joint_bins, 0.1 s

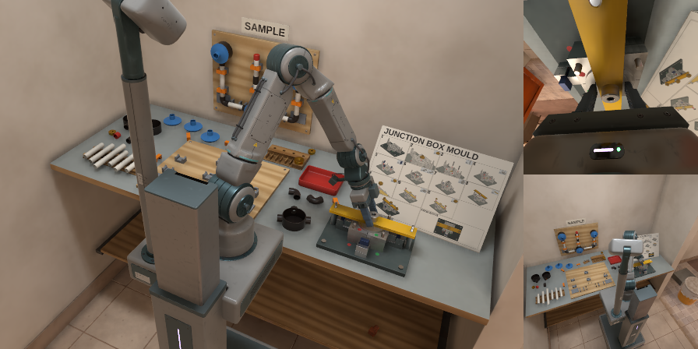R joints 13 29 -29 127 -31 13 -99, 368 -343 941, 0 -44 -90, 100 2 0, 51. Torso joints 559. Base. Camera -770 -467 1868, 74 33 -58, 43 -90 4

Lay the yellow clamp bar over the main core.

129 126 128 128 128 130 127 136 128 128 128 128
